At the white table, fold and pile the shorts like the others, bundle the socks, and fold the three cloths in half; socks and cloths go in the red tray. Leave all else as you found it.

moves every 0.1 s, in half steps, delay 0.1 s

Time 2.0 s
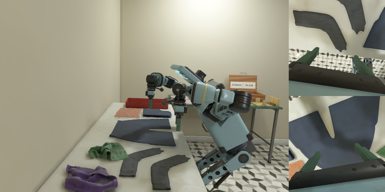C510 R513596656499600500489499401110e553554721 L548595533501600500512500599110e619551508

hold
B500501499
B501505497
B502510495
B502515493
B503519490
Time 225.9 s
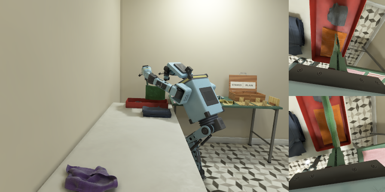C510 R559587881486599503503497600003e629555919 L509587883515599502503497600003e519557812

R497530533 L498530530504500500500
R499528532504500500500 L499528530505500502500
R501526529 L499526530505500502500
R502524526504500500500 L501524529504500500500
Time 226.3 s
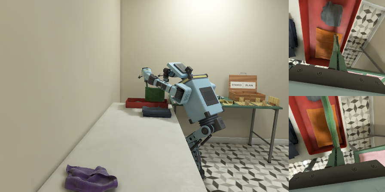C510 R558593889486599506502495600003e630559923 L508593890514599505503494600003e521560816

R502522526504500500500 L500522527
R501518524504502500500 L501520524503500501500
R501518520 L503520519504500500500
R502522508502500499500 L502522508
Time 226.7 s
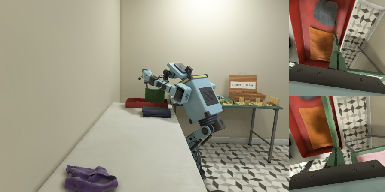C510 R558598894486599509503492600003e632561925 L508598896514599507503492600003e523563821

R501526497 L501524497
R500528491503500501500 L498528492503500501500
R499528489503500501500 L499528489
R500528487502500499500 L501526488502500499500
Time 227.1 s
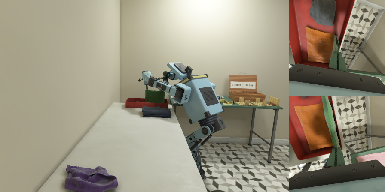C510 R559603895486599510503490599003e632564926 L508603896514599509503490599003e520566818

R501526484502500499500 L499526485502500499500
R500526482 L499528480
R500528478502500499500 L499528476502500499500
R499530471 L500528473
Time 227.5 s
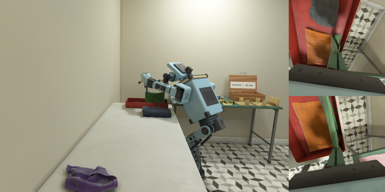C510 R559609891486598511502489599003e631566926 L508609893514598510502489599003e516569813

R499530467503500501500 L498530470502500499500
R501530466 L498530465
R500530462503500501500 L498530461503502501500
R500530460 L500530460
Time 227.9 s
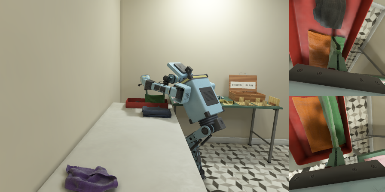C510 R558616885486598513502488599003e627569924 L508616886514598511502488599003e511572804

R499532458502500499500 L499532458502500499500
R500532460 L498532461e483512455
R499532462 L499532462502500499500e488508455
R500532464 L500530464
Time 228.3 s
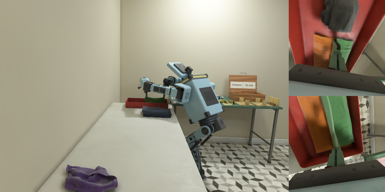C510 R558623876486598514502486599003e622571920 L508623877514598513502487599003e507576794

R499532462e478508480 L499532462
R500530464 L500530464
R499528467 L499528467498500501500
R500526469 L498528470
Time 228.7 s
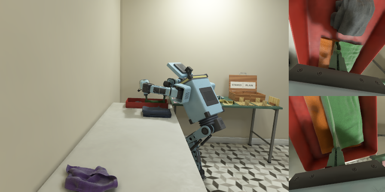C510 R558630868487598514502486599003e618574916 L508630869514598513502486599003e505579785

R501526470 L500526469
R499524471498500501500 L499524471
R500522473 L500522473
R501520475 L499522476
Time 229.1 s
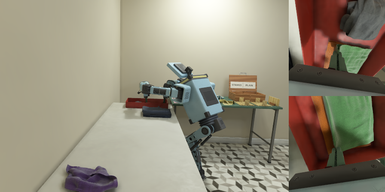C510 R558636861486598513502487599003e614577913 L507636862514598513502487599003e504581779

R500520478 L499520476497500499500
R498520479 L500518478
R501518479 L501516479
R501510488 L500510487
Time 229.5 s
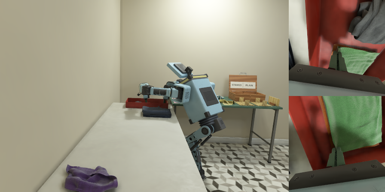C510 R557640856486598513502487599003e611579910 L507640857514598512502488599003e504583774

hold
hold
hold
hold
R499500498497500499510 L499500498498500501510
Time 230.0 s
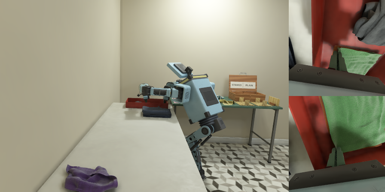C510 R558642854486598513502487599003e611580909 L507641855514598512502488599003e504584773

R500498496493500499522 L499500498496500500523
R500498496491500500500 L500498496491500500500
R500498496491500500519 L500498496491500500516
R500498496491500500500 L500498496491500500500
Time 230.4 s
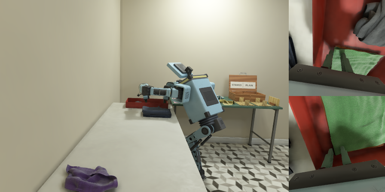C510 R557641854486599509502491600025e611581910 L507641855514599508502492600026e504583774

R500496496494500501500 L500496496493500499500
R501480497496500500500 L501478497496500500500
R499460498496500500500 L499458498496500500500
R500446500496500500500 L500444500496500500500e502468508
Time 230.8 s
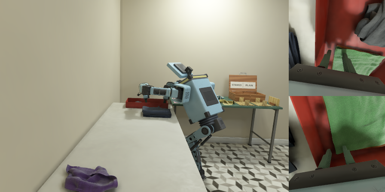C510 R557639853486599504502497600036e612581911 L507639854514599503502497600036e504582776

R500438500 L501438502496500500500
R502432504497502499500 L500432504
R501426506 L499426507
R505424513 L495424512498500501500
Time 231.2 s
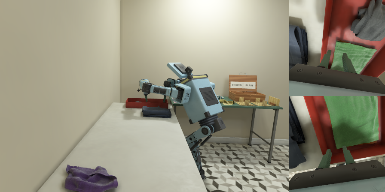C510 R558626853486599501503499600036e614575912 L507626854514599500502499600036e505576778

R506426517 L494426519
R507432523 L494432523
R508438525 L492438524
R509448522 L491448522e511470530
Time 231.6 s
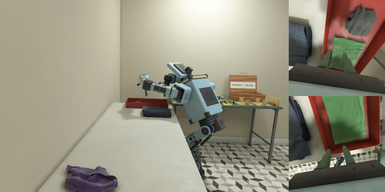C510 R559610856486599501503500600036e617568913 L506610858514599500503500600036e506569783

R507458519 L493456522
R505474513 L497474513
hold
hold
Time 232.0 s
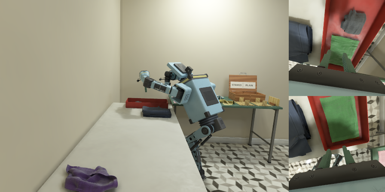C510 R561600861486599501503500600036e620563915 L505600862514599499503500600036e509564789

hold
hold
B500501500
B498503501
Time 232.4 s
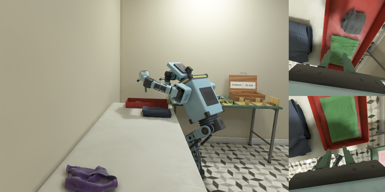C510 R561600861486599501503500600036e620563915 L505600862514599500503500600036e509564789

B496507503
L499500498 B495510505
B494512505
B492515506
